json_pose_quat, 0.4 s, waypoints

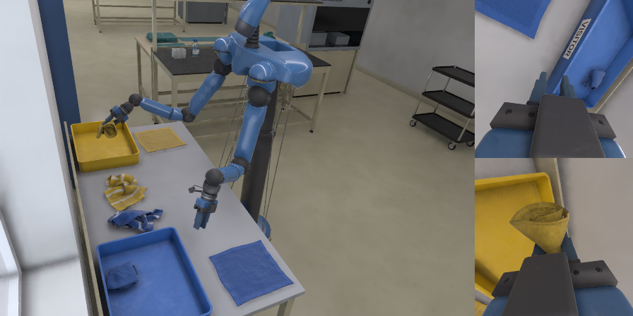R 732 -331 1040, 76 0 -65, 65 -5 76, 28. L 498 551 975, 35 26 -90, 85 31 43, 30. Base. Camera 951 1563 2045, -43 -73 -54, -89 44 11
{"right": {"position": [0.732, -0.331, 1.040], "rotation": [0.291, 0.656, 0.626, 0.304], "gripper": 0.028}, "left": {"position": [0.498, 0.551, 0.975], "rotation": [0.073, 0.547, 0.806, 0.214], "gripper": 0.030}, "base": [0.000, 0.000, 0.000]}

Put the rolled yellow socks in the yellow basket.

{"right": {"position": [0.735, -0.334, 1.038], "rotation": [0.297, 0.640, 0.642, 0.301]}}
